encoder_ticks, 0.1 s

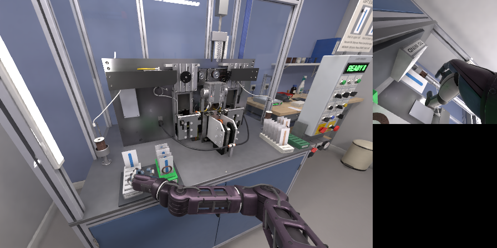R joints 56 41 -75 121 -15 -38 -10, 550 0 114, 100 1 -4, -1 100 0, 22, tips 13 15 95, 14 63 95, 5 36 61, -8 34 54, -18 33 49. Torso joints 622. Base. Head -20 26. Camera 137 -33 495, 85 -31 -44, -34 -94 0
2690,2512,1198,3422,1875,1611,1930,22,13,15,95,14,63,95,5,36,61,-8,34,54,-18,33,49,622,0,0,2048,1820,2341

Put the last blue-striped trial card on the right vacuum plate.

2715,2431,1192,3321,1898,1635,1913,35,13,6,94,13,72,95,5,36,63,-8,34,56,-18,33,50,623,0,0,2048,1820,2341
